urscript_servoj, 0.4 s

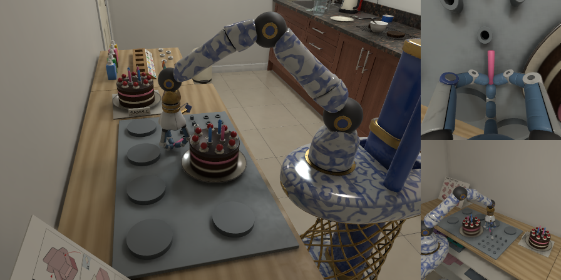R joints 32 42 17 85 -13 55 -116, 558 -186 25, 0 0 -100, -25 97 0, 8, tips 0 -12 132, 11 6 132, -10 6 131. Torso joints 494. Base. Camera 631 716 645, -19 -82 -55, -98 21 2
servoj([0.5505, 0.7281, 0.2881, 1.4863, -0.2308, 0.9574, -2.0258])
rq_move(241)
set_thumb([0.000, -0.012, 0.132])
set_index([0.011, 0.006, 0.132])
set_middle([-0.010, 0.006, 0.131])
set_torso([0.494])
set_base([0.000, 0.000, 0.0000])

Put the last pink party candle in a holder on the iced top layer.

servoj([0.5546, 0.7050, 0.2950, 1.4723, -0.2236, 0.9949, -2.0316])
rq_move(255)
set_thumb([0.000, -0.011, 0.131])
set_index([0.008, 0.004, 0.130])
set_middle([-0.007, 0.004, 0.130])
set_base([0.000, 0.000, -0.0001])
